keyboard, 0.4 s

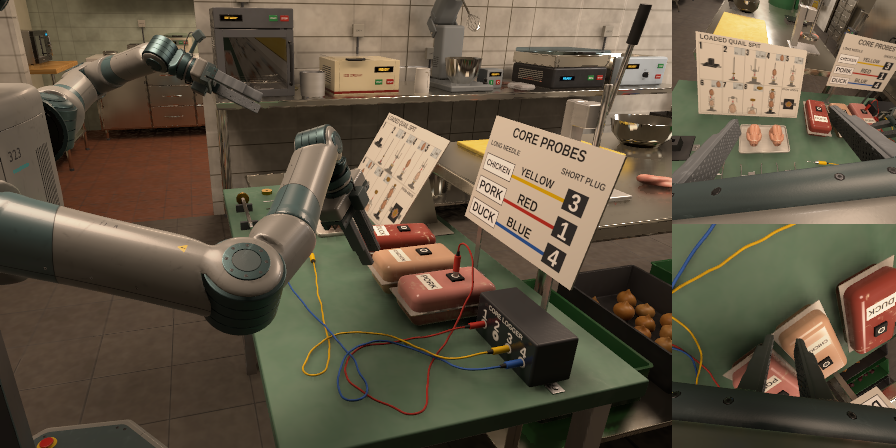R 73 443 908, 40 90 20, 39 -36 85, 30. L -205 200 1289, 89 45 1, 19 -35 -92, 128. Camera 1309, 0 39 92, 100 -1 0

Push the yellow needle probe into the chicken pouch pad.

R> a49 f12 w56 i14 e20 j22
